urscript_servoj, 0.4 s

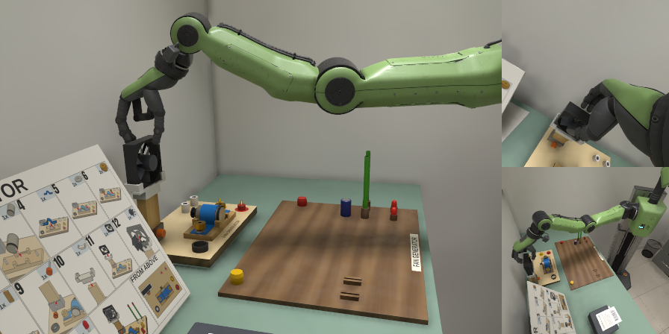R joints 78 45 36 -80 17, 590 -662 249, 4 0 -100, 54 -84 2, 41, tips 15 19 125, 24 75 126, 7 75 126, -10 40 66. Torso joints 667. Base. Camera 996 167 428, -61 -75 -27, -77 64 -3
servoj([1.3583, 0.7793, 0.6328, -1.3961, 0.2901])
rq_move(146)
set_thumb([0.015, 0.019, 0.125])
set_index([0.024, 0.075, 0.126])
set_middle([0.007, 0.075, 0.126])
set_ring([-0.010, 0.040, 0.066])
set_torso([0.667])
set_base([0.000, 0.000, 0.0000])

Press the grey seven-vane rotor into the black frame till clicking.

servoj([1.3572, 0.7802, 0.6336, -1.3959, 0.2898])
set_thumb([0.015, 0.018, 0.125])
set_torso([0.665])
set_base([0.000, 0.000, -0.0001])
